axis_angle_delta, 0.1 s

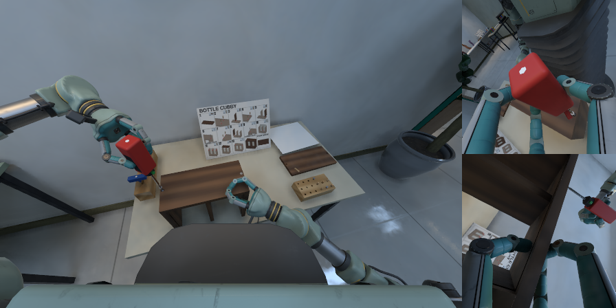R 368 10 245, 50 87 1, 0 -1 100, 10, tips 0 -19 133, 5 8 131, -6 8 131. L 367 229 427, -50 -76 -42, -82 57 -7, 33, tips 0 38 147, 11 -14 142, -11 -13 142. Base. Head 0 49. Camera 102 1 729, 66 0 -75, 0 -100 0

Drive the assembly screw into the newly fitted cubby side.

right position: 0.0 0.0 0.0; rotation: -0.98 0.16 0.08 0.4; gripper: 1.2; thumb: -0.1 2.6 -2.6; index: -1.2 -2.5 -1.7; middle: 2.2 -1.6 -2.6
left position: 0.0 0.1 -0.5; rotation: 0.39 -0.37 -0.84 1.2; gripper: 1.7; thumb: 0.0 -4.7 -2.6; index: -1.0 3.1 -1.6; middle: 0.4 2.9 -1.1
base: 0.0 0.0 0.0
